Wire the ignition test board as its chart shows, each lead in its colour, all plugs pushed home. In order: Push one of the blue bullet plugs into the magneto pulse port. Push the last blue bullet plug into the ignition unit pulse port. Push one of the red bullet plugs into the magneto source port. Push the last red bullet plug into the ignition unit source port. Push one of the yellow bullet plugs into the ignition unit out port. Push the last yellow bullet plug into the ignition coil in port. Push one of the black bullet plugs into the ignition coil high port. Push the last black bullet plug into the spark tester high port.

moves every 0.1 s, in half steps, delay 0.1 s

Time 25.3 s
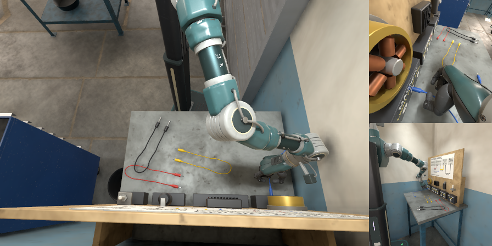C568 R567705274507588453404518520011t517529606i517566608m507543574r490540566l478539560e520618300

R461508580503556498500
R461512585503564501500
R464512585506566506500
R468514585508564509500
R470514584509564511500
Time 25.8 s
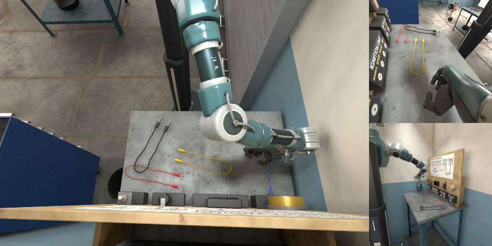C568 R556707296479589460429514569011t517529606i517566608m507543574r490540566l478539560e517623302

R473514582510564510500
R474514579510564510500
R475514574509560508500e479514503
R479514567510556506500
R483514556507548505500
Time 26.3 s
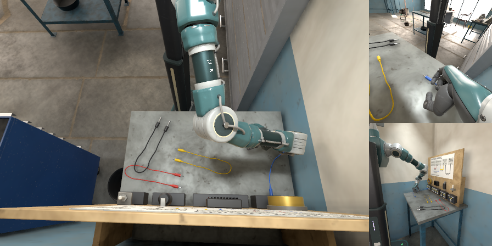C568 R549711317455588487477503597011t517529606i517566608m507543574r490540566l478539560e511628303

R485512543506536503500
R491514528504524502500
R495518515503512501500
R498516508502504499500
hold
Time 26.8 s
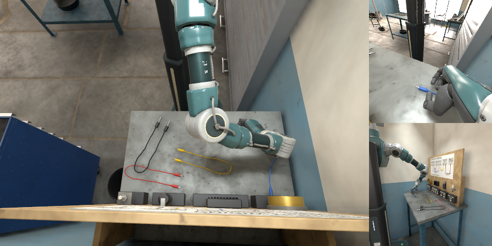C568 R547715324452588499496499600011t517529606i517566608m507543574r490540566l478539560e508630305

hold
hold
R490506503
R484514504497500499500
R480522505497498499500
R480526505
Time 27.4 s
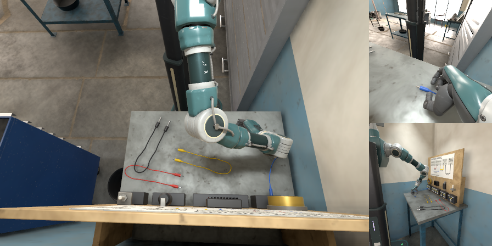C568 R545718324452588498496500600011t517529606i517566608m507543574r490540566l478539560e506631305

R484524504
R491518505
R495514503
R497510502
hold
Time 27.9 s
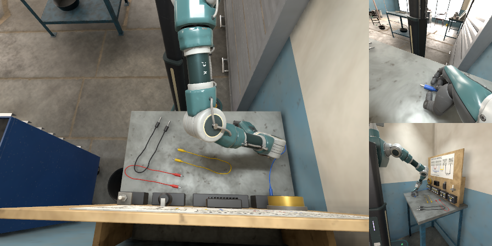C568 R542723325452588498495500600011t517529606i517566608m507543574r490540566l478539560e506633306

hold
Rt500502500i500498500
Rt500505500i500495500
R498502501
Ri501495500
Ri501496501
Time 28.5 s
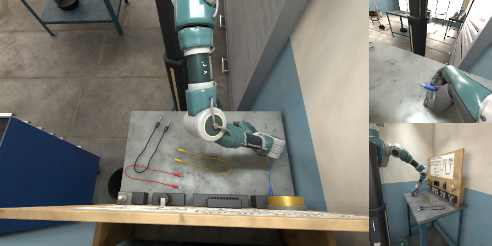C568 R542724325452588498495500600004t518533606i518561607m507543574r490540566l478539560e506633306

Ri501496501
Rt500502501i500496501
R497500502t500499500i499500500
Rt500502499i500498499
Rt500505497i501495497m500500497r500500497l501500497
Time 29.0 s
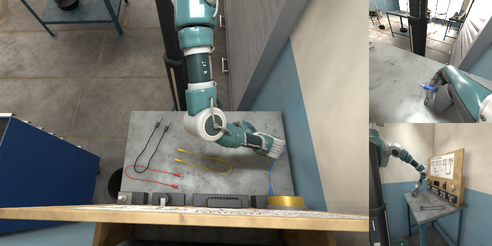C568 R542723325452588498495500600002t518533606i518558608m507543574r490540566l478539560e506633306

Rt500507497i501494497
Rt501504498m500500497r500500497
Rt500503499i500496499m500500497r500500497l501501497
R499496503t500502499i500497499m500500497
R499486503m500500497r500500497
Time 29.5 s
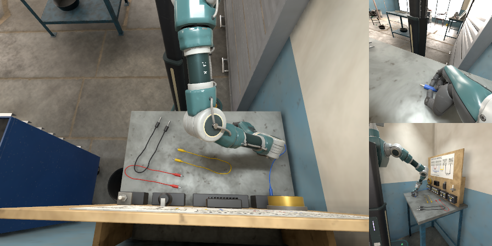C568 R542723325452588498495500600001t518535606i519557608m507543569r490540561l479540555e506633306

R497474499499496498500m500500497r500501497l500500498
R489464485496484498500l500501498
R480464472494472497500m500501498
R470470460492460493500t501503499i501496499r500501499
R464476449491450492500i501496498
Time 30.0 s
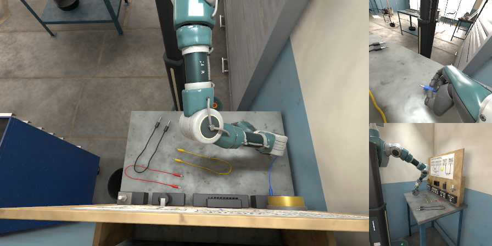C568 R538716318457589485476505597001t518535606i518557608m507544565r490541558l479541553e502627302

R459478440490440490500t500503499
R453478435487432489500t500504499
R451478431487430489500i500497498
R451478431487430489500t500505498i500496498m500500499
R451480431487430489500t500504498i500497498
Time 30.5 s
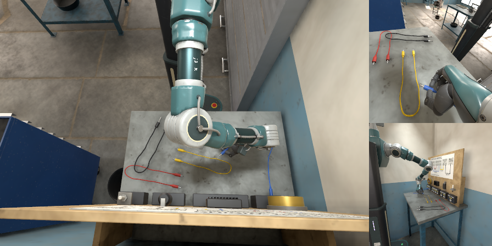C568 R527710299486589457426519564001t518534607i519557608m507544565r490542558l479541553e492615297

R451484431487430489500
R453488435491434492500
R458490439492442493500i501496498
R470496448494456494500t500505497i501495498r499501499l500501499
R478502457495470496500i501496498
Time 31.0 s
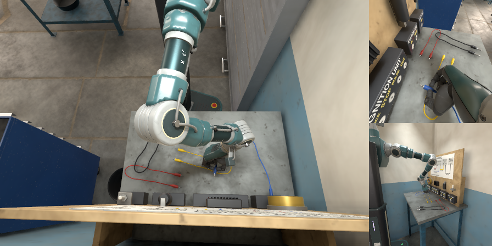C568 R517708281520586452405529513001t518534606i519557608m507544564r490542558l479541552e480601296

R487508466498484497500t500504498
R494512478
R499506489l500499500
Rm500500501r500500501l500499501
hold
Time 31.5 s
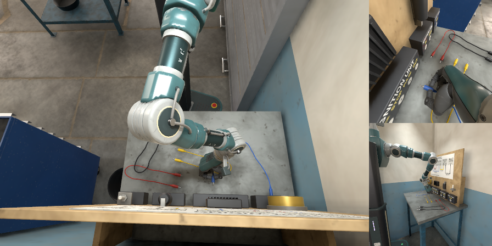C568 R516709276524585453405531506001t518535606i519557608m507544565r490542558l478541553e479600296

hold
R497498495t501506497i501494497
R496498489t501507496i501493496m500500499r500500499l501500499
R495498482t501508496m500500498
R495496480500498500500r500501498l500501499
R496496481m500501499l500501499
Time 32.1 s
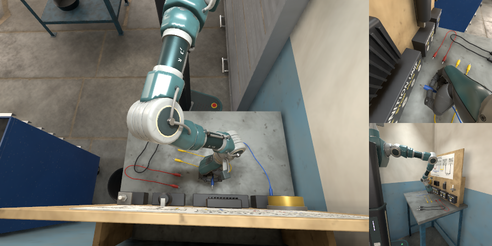C568 R515709272524585453405530506001t518535606i518557608m507544564r490542557l478541552e478599296

R497498486
R498498492
R499498494
R499498494
R500498493
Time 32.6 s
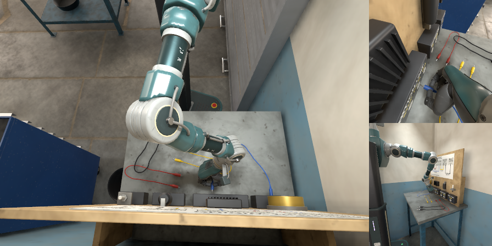C568 R515709268524585454405530506001t518535606i518557608m507545563r490543556l478542551e478598296

R500498493
R500498491i502492496m500500499
R497500495
hold
Rt501510495i501491495
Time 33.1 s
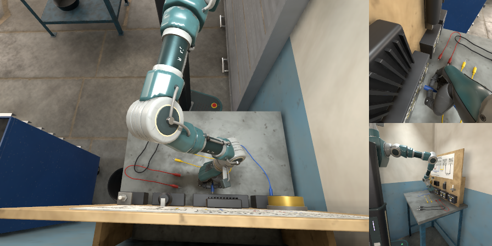C568 R515709267524585454405530506001t517535606i520556608m507545562r490543556l478542551e478599296

Rt501512494i501489494
R499498498t502515492i502486492
R500496496t503518489i503484489
R500496491t504519489i504482488
R498498485497500499500t504519488
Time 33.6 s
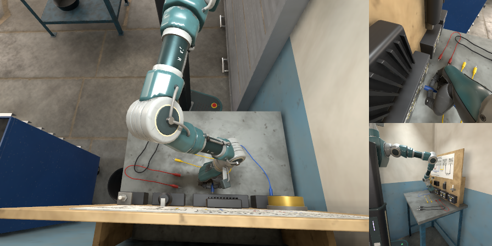C568 R515709266524585454405530506001t517535606i518557609m507545562r490543556l478542551e478598296

R499498482496500500500
R500498479494500501500
R498498476491500500500
R498498480
hold
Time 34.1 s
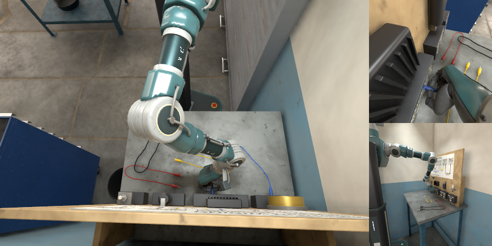C568 R515709263524583450405530504001t516535606i518557609m507545562r490543556l478542551e479600296

hold
R499496494502500499500
R500496500504500500500
R499496503505500501500
R500496504504500500500
R500496504
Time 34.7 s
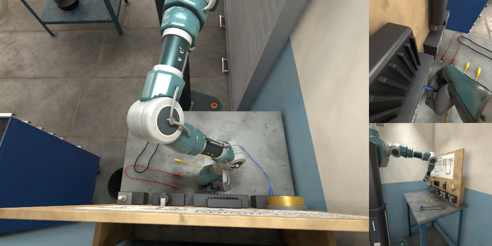C568 R515709263524585453405530505001t516535606i519557609m507545562r490543556l478542551e478599296

hold
hold
Rt502510495i502490494
Rt499500500i500499500
Rt500499500i500501500
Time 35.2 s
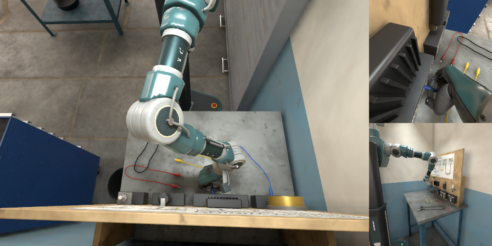C568 R515709264525585454405530505001t516535606i519557609m507545562r490543556l478542551e478599296

Rt500498500i500502500
Rt500497501i500503500
Rt500496500i499503500
Rt500493500i498508499m500499504r500498503l501498502
Rt501496500i499506499m500498507r500499503l500499503
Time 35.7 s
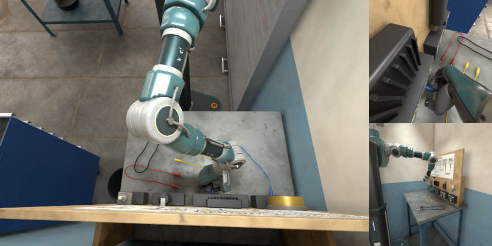C568 R515709264525585454405530505007t516531606i518562609m507545563r490543557l478541551e478598296

Rt501498500m500499508r500498507l501498506
Ri500501499m500499507l500500504
Rm499500505r500500504l500500502
Rr500500502l500500502
Rr500500502
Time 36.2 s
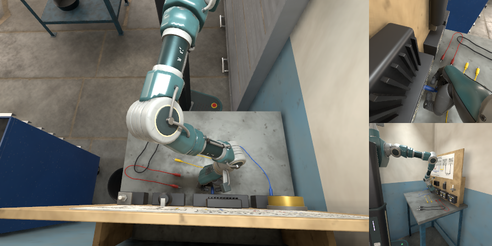C568 R515709264525585454405530505011t517529606i517566608m506543573r490541564l478540557e478598296

Rm500500501
R498494508l500500501
R497486518r500499501
R490476531498496501500
R478468542498488504500
R465470543496476505500l501499501
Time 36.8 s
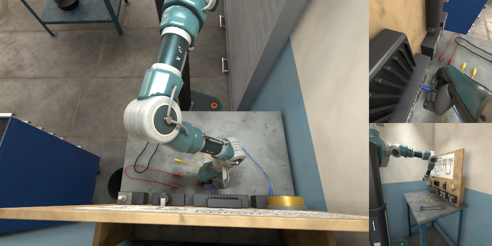C568 R513706268525585454405530503011t517529606i517566608m506543574r490540566l478540559e475594296

R454480536493460508500
R441490534492446514500
R432494539491436517500
R430498542491430517500
R430504542490430519500
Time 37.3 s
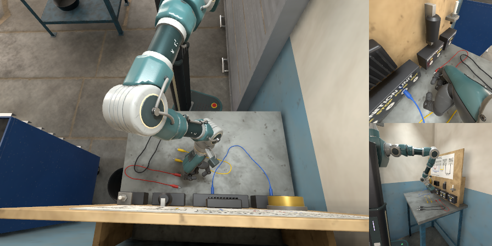C568 R499702279535586463411519458011t517528606i517566608m506543574r490540566l479539560e470584297

R432512539490430519500
R433522532489430518500
R437532522491432512500
R443538514492436507500
R454538503493448504500
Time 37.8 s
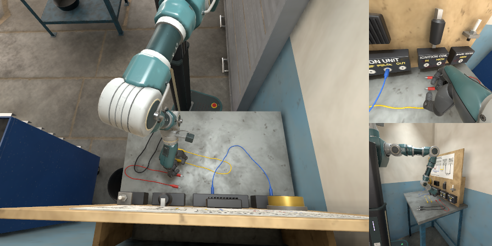C568 R481707287541589481453503412011t517528606i517566608m506543574r490540566l479539560e469589298

R467534491496462500500
R481526483497476499500
R493518479
R500510484
R502504492
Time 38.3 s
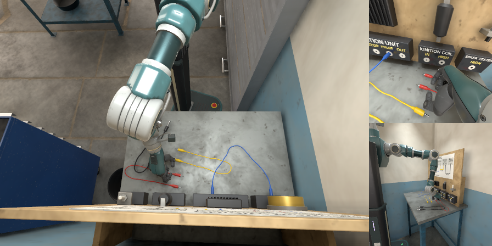C568 R474715284545589490477500403011t517528606i517566608m506543574r490540566l479539560e469596298

hold
R503498501
hold
R504502500
R510510497
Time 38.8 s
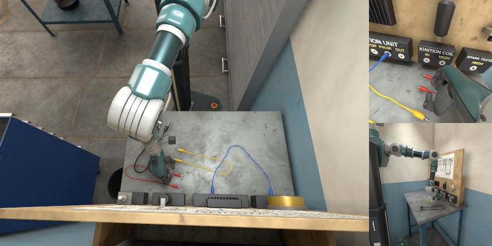C568 R474715284545589490477500403011t517528606i517566608m506543574r490540566l479539560e469596298

R515518494500498500500
R518524492
R516526496501498502500
R510522497
R504516500500500500500
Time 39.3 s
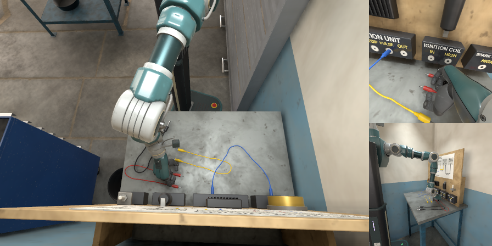C568 R478721282545589491479501402011t517528606i517566608m506543574r490540566l479539560e470601299

R504510502e509514500
R502506503
R503502501
hold
hold
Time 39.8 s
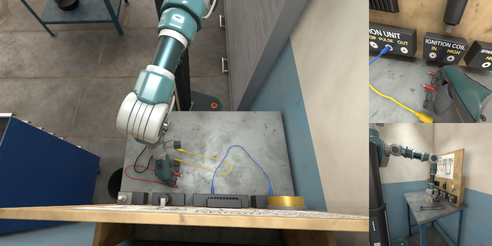C568 R478723282545589491478501402011t517529606i517566608m506543574r490540566l479539560e471603299

Rt500505500i500495500
R501502502
Ri501495500
Ri501495500
Ri501495500
Ri500495500
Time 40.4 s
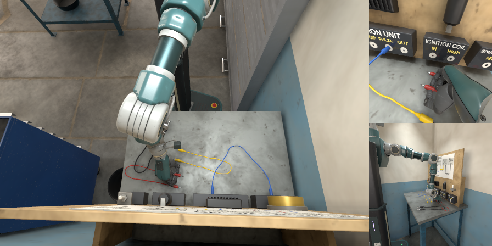C568 R478723281545589491478501402002t518534606i519559608m506543574r490540566l479539560e471603299

Rt500502500i500498500
Rt500501499i500498499
Rt501504498i501496498m500500497r500500497l500500498
Rt500506497i501494496l501500497
Rm500500497r500500497
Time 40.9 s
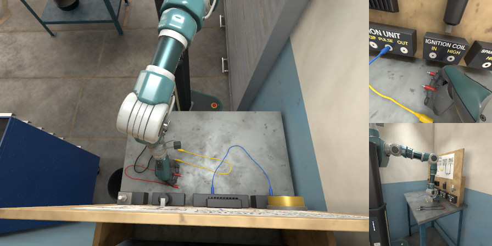C568 R478723281545589491478501402000t518535605i519557607m506543572r490540564l479539558e471603299

R501492502i501494498m500500497r500500497l501501497
R501480502t500503499i500496499m500500497r500500497
R510466506500504500500t500502500i500497500m500500497r500500497l500500498
R528456512501512502500m500500497r500500497l500500498
R549450518499524503500i501497498m500500497r500501498
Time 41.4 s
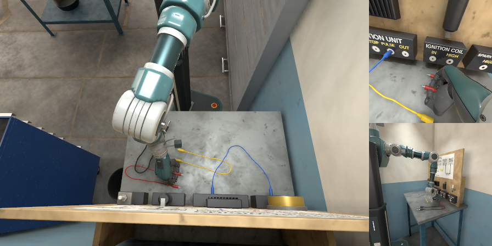C568 R481717282544589489474501403001t517534606i518557608m506543567r490540560l479539554e470596298

R568448523499532503500m500501498l500501499
R588448528499542503500l500501499
R603446531503550501500t501504498i501496498m500501499r500501499l500501499
R614450527505556497500t501505498i500495498m500501498r500501498l500501498
R623458517508560491500t501506497
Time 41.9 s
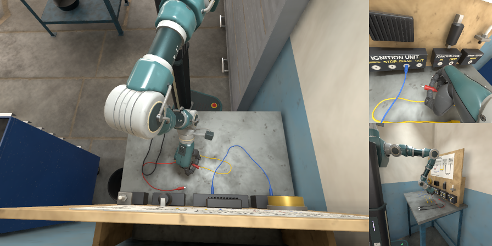C568 R505703288535590474438501422001t517534606i519556608m506545565r490541558l478541552e472591297

R625476505509562483500t501507497i501494497r500501498
R626494490508564474500t501507496i501493496m500500499
R625512481510564469500r499501499
R622522476512564468500t501508496i501492496r499501499
R615526476511560471500
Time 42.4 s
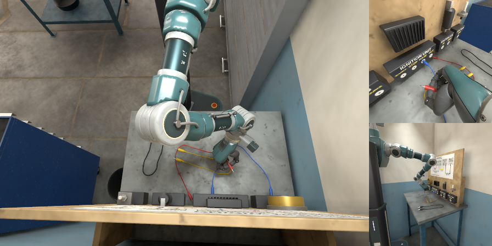C568 R539703284535585461407524471001t517535606i519556608m506545563r490542556l478541551e485607296

R605526479510554473500e570552506
R584524482509544479500
R558520481505530485500
R530518480502516492500
R511514480500506496500t501506498i501495498r500501500
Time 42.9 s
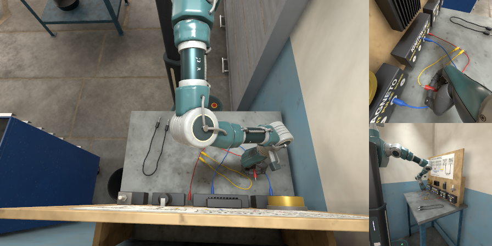C568 R559709277533582454409540506001t517535606i519556608m506545563r490542556l478541551e499618298

R498510485t501504499i501497499
R497504495m500500501r500500501
Rl501500501
Rm500500502r500499501
hold
R499498498500502500500t501506497i500494497
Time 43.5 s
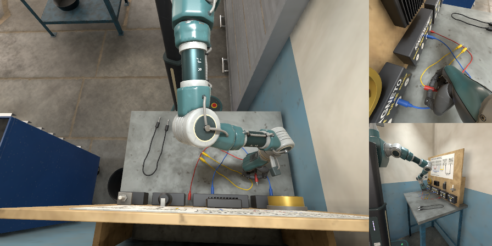C568 R559711275533582453409541507001t517535606i519556608m506545564r490542557l479541552e500618298

R500496491500504500500t501507496i501493496m500500499r500501500
R501496481497504499500t501508496i501492496r500501499l500500499
R501494474496506500500
R501494474496506500500m500500499
R500496479
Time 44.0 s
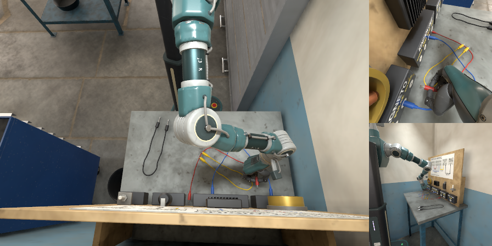C568 R560710270531581451409541510001t517535606i519556608m506545564r490543557l478541551e501619298

R500498484
R499498489
R498498492
R499496494
R500496493
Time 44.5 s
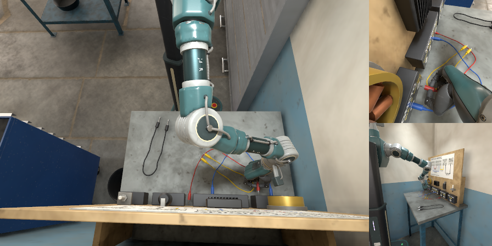C568 R560710266531581450409541510001t517535606i519556608m506545563r490543556l478541551e502618298

R500498491
hold
R499498498t502509496r500500499
Rt502510495i502491495
Rt502512494i502489494
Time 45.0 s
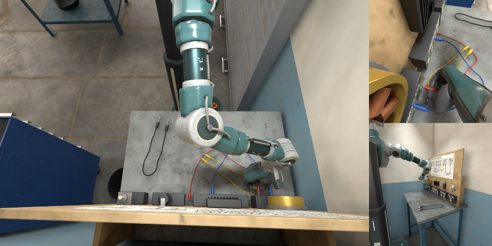C568 R560710264531581450409541510000t517535606i519556608m506545563r490543556l478541551e502618298

Rt503513493i503488493
R498498497t503517490i504484490
R498498492t503519489i504483488
R498496488
R498498485496500500500i504482488
